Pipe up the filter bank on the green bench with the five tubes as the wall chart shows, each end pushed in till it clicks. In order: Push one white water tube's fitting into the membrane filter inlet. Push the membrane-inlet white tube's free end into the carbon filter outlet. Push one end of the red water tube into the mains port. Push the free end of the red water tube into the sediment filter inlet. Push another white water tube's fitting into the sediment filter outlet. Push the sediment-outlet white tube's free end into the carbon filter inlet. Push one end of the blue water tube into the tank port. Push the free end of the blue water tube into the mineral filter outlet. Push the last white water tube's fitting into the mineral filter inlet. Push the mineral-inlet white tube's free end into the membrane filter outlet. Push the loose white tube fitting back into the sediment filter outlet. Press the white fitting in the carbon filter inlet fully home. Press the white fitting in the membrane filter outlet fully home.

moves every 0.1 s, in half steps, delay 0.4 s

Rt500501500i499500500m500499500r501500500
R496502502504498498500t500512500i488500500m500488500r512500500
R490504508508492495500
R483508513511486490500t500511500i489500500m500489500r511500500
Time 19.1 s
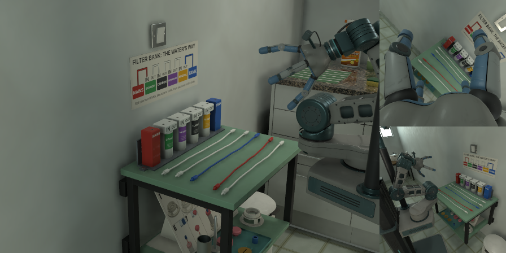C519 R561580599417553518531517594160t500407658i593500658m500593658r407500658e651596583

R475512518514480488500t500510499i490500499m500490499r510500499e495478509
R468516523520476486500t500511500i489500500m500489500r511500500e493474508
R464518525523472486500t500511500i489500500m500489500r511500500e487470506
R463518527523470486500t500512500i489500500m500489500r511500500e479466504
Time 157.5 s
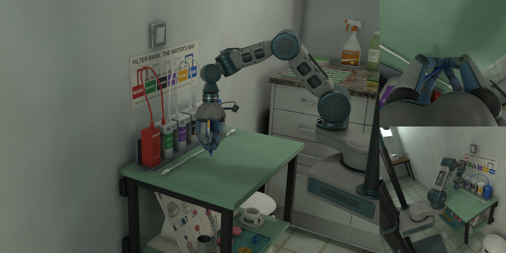C519 R514655653499597477452480415008t500487657i512500657m500515657r484500657e580564660

R524450593525472520500t500528481i464500470m500459468r541500468
R524452593528472519500
R522452592529474517500r541500469
R521454594530474516500
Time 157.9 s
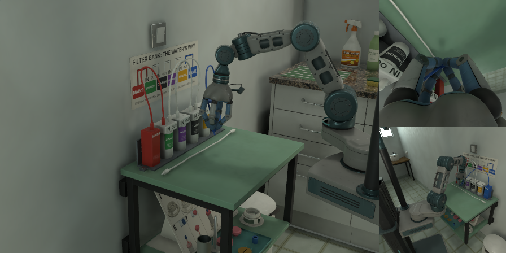C519 R518641670485599492474488404008t500488657i512500657m500515658r485500657e596558660

R516460594530474516500
R504478591527480514500
R492496584522484511500
R484506562515488506500
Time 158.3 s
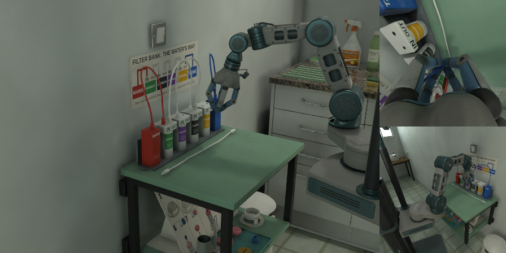C519 R523630691471595507495506400008t500488657i511500656m500515657r485500657e608554662

R486508543511494504500
R492504521
R497502505502500501500
hold
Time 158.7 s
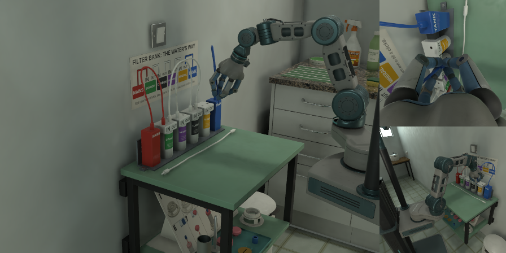C519 R524625711460589519510525404008t500488657i511500656m500515657r485500657e613554665

R500500500
hold
hold
R489502507502500504500
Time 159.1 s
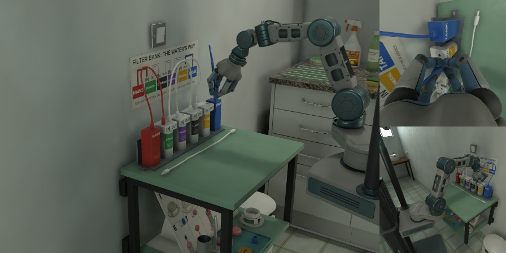C519 R522625717458588522512530405008t500488657i511500656m500515657r485500657e611555667

R476504513507500509500
R468506518507500511500
R468506518507500511500
R480512514507500509500
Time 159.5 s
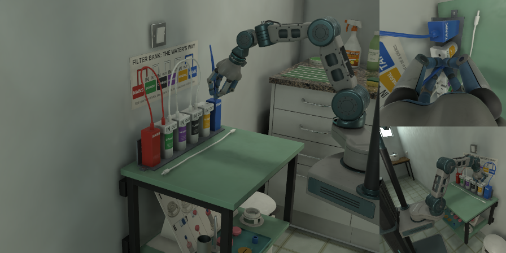C519 R522625717457587523512530405008t500488657i511500656m500515657r485500657e611555667

R492514505
R500514500
R500514500
R500514500
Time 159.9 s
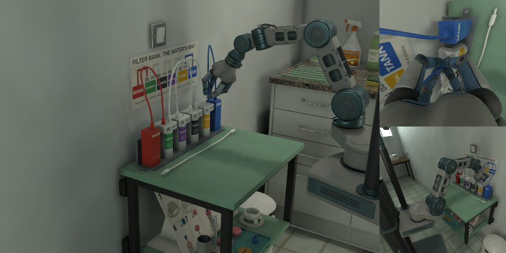C519 R515627721451583527509536407008t500488657i511500656m500515657r485500657e608557669

R501516498
hold
hold
hold
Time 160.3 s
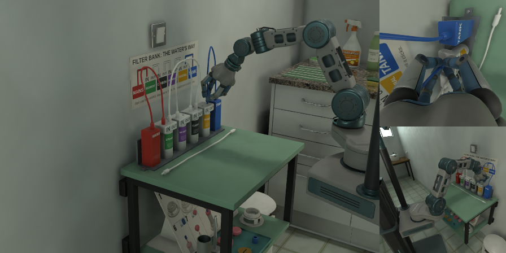C519 R514630722450582528509537408007t500488657i511500656m500514657r485500657e608557669

R500514500499500497500
R500520500
R500526500
R500530500498500496500
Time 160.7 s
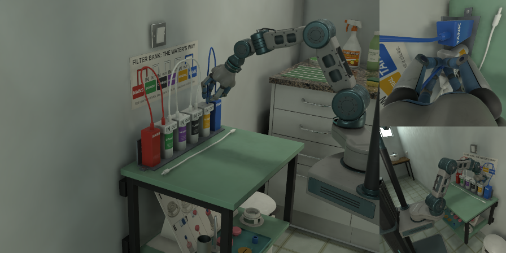C519 R515631722449582528509537408007t500488657i511500656m500514657r485500657e608557669

R500532500497500493500
R497528501495500492500
R498526499495500492500
R498528499495500492500
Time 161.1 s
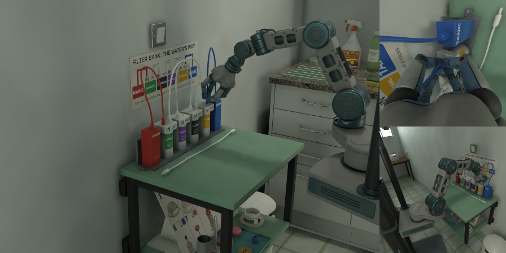C519 R515631722449581529509538408007t500488657i511500656m500514657r485500658e607558669

R498528499495500492500
hold
hold
R500510500
